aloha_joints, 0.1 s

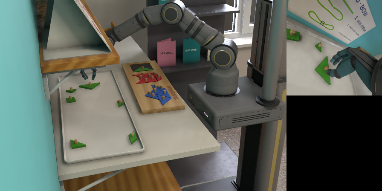R joints 32 45 2 76 -14 23 17, 574 -310 54, 0 0 -100, 79 -61 0, 23, tips 13 22 104, 20 57 105, 6 57 105. Torso joints 510. Base. Camera 729 1294 736, -22 -87 -44, -96 26 -3
[0.567, 0.788, 0.035, 1.322, -0.237, 0.395, 0.294, 0.28, 0.013, 0.022, 0.104, 0.020, 0.057, 0.105, 0.006, 0.057, 0.105, 0.510, 0.000, 0.000, 0.000]

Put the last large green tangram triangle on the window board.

[0.565, 0.791, 0.032, 1.324, -0.238, 0.389, 0.296, 0.29, 0.013, 0.022, 0.104, 0.020, 0.057, 0.105, 0.006, 0.057, 0.106, 0.510, 0.000, 0.000, 0.000]
